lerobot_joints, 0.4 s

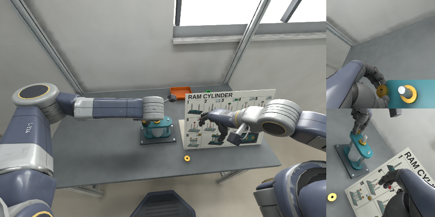R joints 92 102 -96 135 84 -42 18, 347 -223 201, 0 0 -100, 87 50 0, 76, tips 14 1 124, 23 93 126, 6 93 126, -10 40 66, -22 39 59. L joints 14 86 -98 103 52 -102 120, 455 47 153, 0 -1 -100, -85 -53 0, 20, tips 16 -30 124, 24 -65 125, 6 -66 124, -10 -43 55, -22 -42 51. Torso joints 592. Base. Head -5 50. Camera 109 -9 649, 64 -5 -77, -9 -100 0
{"right_j1.pos": 91.5, "right_j2.pos": 101.7, "right_j3.pos": -95.7, "right_j4.pos": 134.9, "right_j5.pos": 83.5, "right_j6.pos": -42.1, "right_j7.pos": 17.9, "right_grip.pos": 79, "right_thumb_x.pos": 14.5, "right_thumb_y.pos": 1.4, "right_thumb_z.pos": 124.2, "right_index_x.pos": 23.4, "right_index_y.pos": 92.5, "right_index_z.pos": 125.7, "right_middle_x.pos": 6.5, "right_middle_y.pos": 92.6, "right_middle_z.pos": 125.6, "right_ring_x.pos": -9.8, "right_ring_y.pos": 39.8, "right_ring_z.pos": 66.2, "right_little_x.pos": -21.6, "right_little_y.pos": 39.4, "right_little_z.pos": 59.1, "left_j1.pos": 14.0, "left_j2.pos": 85.8, "left_j3.pos": -97.8, "left_j4.pos": 102.8, "left_j5.pos": 52.3, "left_j6.pos": -102.3, "left_j7.pos": 120.1, "left_grip.pos": 21, "left_thumb_x.pos": 15.7, "left_thumb_y.pos": -30.4, "left_thumb_z.pos": 123.6, "left_index_x.pos": 23.9, "left_index_y.pos": -64.5, "left_index_z.pos": 124.7, "left_middle_x.pos": 5.9, "left_middle_y.pos": -65.8, "left_middle_z.pos": 124.5, "left_ring_x.pos": -10.1, "left_ring_y.pos": -43.4, "left_ring_z.pos": 55.5, "left_little_x.pos": -22.0, "left_little_y.pos": -42.1, "left_little_z.pos": 50.6, "t1.pos": 591.8, "forward.pos": 0.0, "left.pos": 0.0, "turn_left.pos": 0.0, "pan.pos": -4.9, "tilt.pos": 49.9}

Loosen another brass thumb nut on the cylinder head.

{"right_j1.pos": 91.5, "right_j2.pos": 102.0, "right_j3.pos": -95.3, "right_j4.pos": 135.1, "right_j5.pos": 83.8, "right_j6.pos": -42.1, "right_j7.pos": 18.3, "right_grip.pos": 79, "right_thumb_x.pos": 14.5, "right_thumb_y.pos": 1.5, "right_thumb_z.pos": 124.2, "right_index_x.pos": 23.4, "right_index_y.pos": 92.7, "right_index_z.pos": 125.7, "right_middle_x.pos": 6.4, "right_middle_y.pos": 92.8, "right_middle_z.pos": 125.6, "right_ring_x.pos": -9.8, "right_ring_y.pos": 39.8, "right_ring_z.pos": 66.4, "right_little_x.pos": -21.5, "right_little_y.pos": 39.4, "right_little_z.pos": 59.1, "left_j1.pos": -2.1, "left_j2.pos": 98.3, "left_j3.pos": -111.6, "left_j4.pos": 76.6, "left_j5.pos": 92.1, "left_j6.pos": -106.3, "left_j7.pos": 161.1, "left_grip.pos": 5, "left_thumb_x.pos": 16.8, "left_thumb_y.pos": -46.6, "left_thumb_z.pos": 118.1, "left_index_x.pos": 22.6, "left_index_y.pos": -58.5, "left_index_z.pos": 123.0, "left_middle_x.pos": 5.7, "left_middle_y.pos": -59.6, "left_middle_z.pos": 122.3, "left_ring_x.pos": -10.2, "left_ring_y.pos": -43.7, "left_ring_z.pos": 55.3, "left_little_x.pos": -21.6, "left_little_y.pos": -42.1, "left_little_z.pos": 50.6, "t1.pos": 590.1, "forward.pos": -0.1, "left.pos": 0.1, "turn_left.pos": 0.0, "pan.pos": -4.9, "tilt.pos": 49.9}
